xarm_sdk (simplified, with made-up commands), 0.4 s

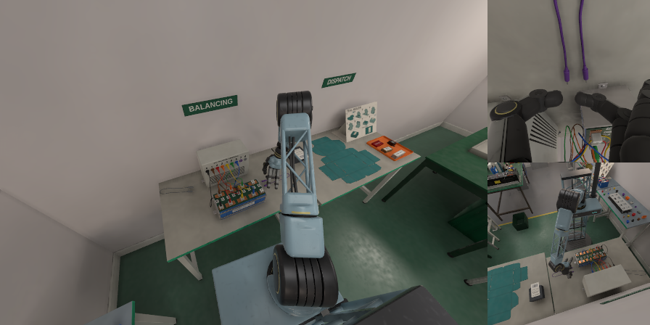R 683 -221 66, -4 41 -91, -99 10 8, 18, tips 0 -22 157, 30 123 158, 0 20 160, -30 122 159. Camera 17 176 955, 67 -23 -71, -33 -94 0
arm.set_servo_cartesian([683.4, -221.4, 66.0, 174.7, 24.0, -97.8])
arm.set_gripper_position(103)
arm.move_thumb(0.0, -21.7, 157.4)
arm.move_index(30.3, 123.4, 158.2)
arm.move_middle(0.0, 20.0, 160.0)
arm.move_ring(-30.3, 122.0, 159.4)

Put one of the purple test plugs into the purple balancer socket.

arm.set_servo_cartesian([681.8, -218.6, 48.9, 174.9, 23.9, -96.7])
arm.set_gripper_position(100)
arm.move_thumb(0.0, -21.2, 157.0)
arm.move_index(30.3, 125.0, 156.7)
arm.move_middle(0.0, 20.1, 159.9)
arm.move_ring(-30.3, 125.3, 156.2)
